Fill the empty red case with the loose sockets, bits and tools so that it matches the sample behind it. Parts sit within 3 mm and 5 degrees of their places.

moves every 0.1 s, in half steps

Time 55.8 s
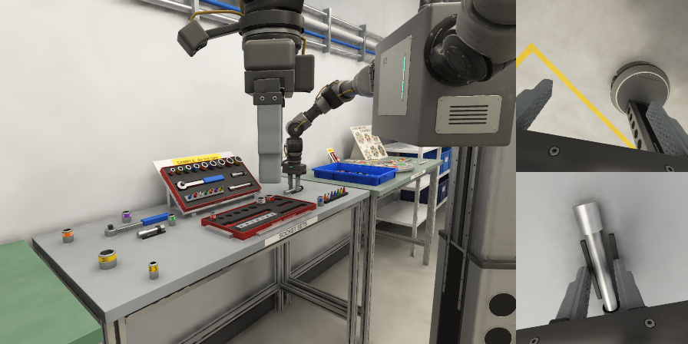C511 R544591617500600500426500568021e588479608 L506515341500600500509500600110e554437307

hold
hold
hold
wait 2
R500482500
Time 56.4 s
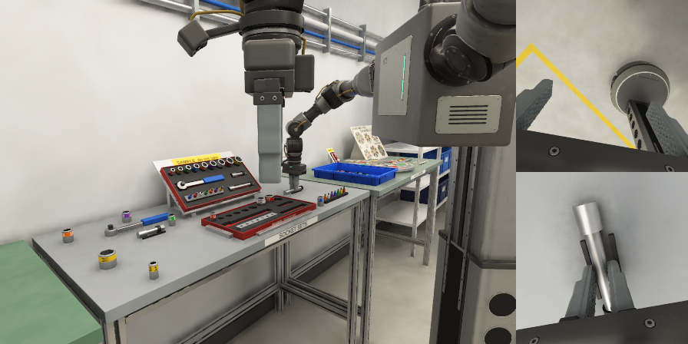C511 R544591617500600500426500568015e588479608 L506515341500600500509500600110e554437307

R499462499
R498432489
R497412473
R494428437
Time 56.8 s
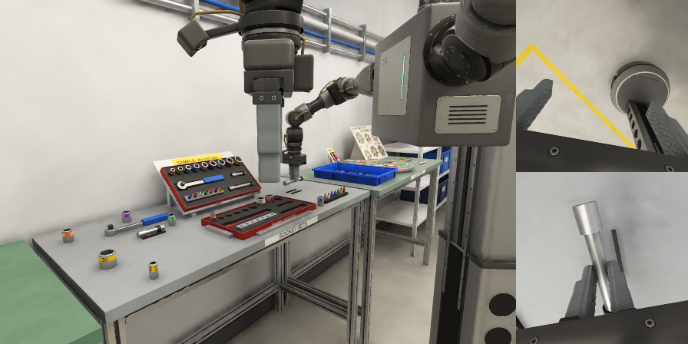C511 R543577614500600500427499568015e594475609 L506515341500600500509500600110e554437307

R487460406
R485484389500500497500
R484494385e456498494
R486500383e445496490
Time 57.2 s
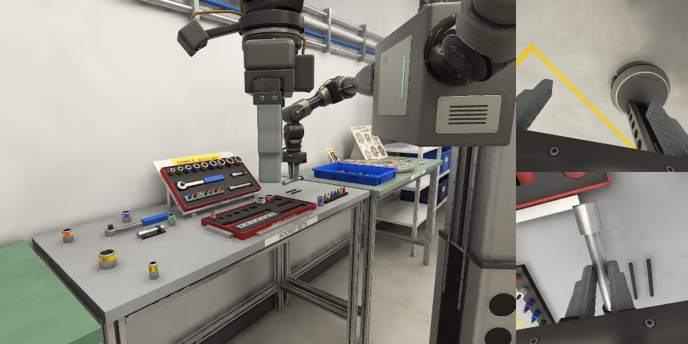C511 R540574591501600501427500568015e591474609 L505515341500600500509500600110e554437307

R487498385500498500500
R487498385501498499500
R486498383
R486498383e408506465
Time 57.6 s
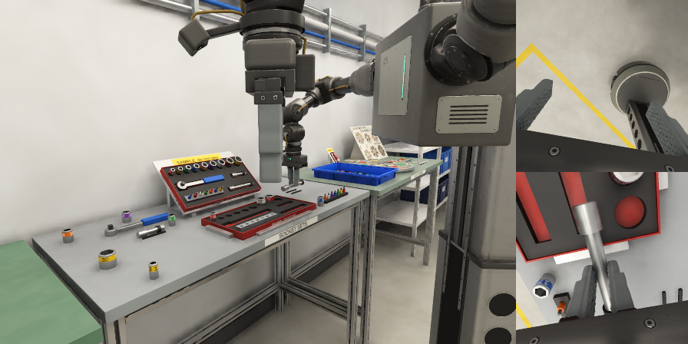C511 R538574567501600502426500567015e576475605 L506515341500600500509500600110e554437307

R486498383e402506454
R486498383501500499500e393504448
R488502389e393508436
R489518405
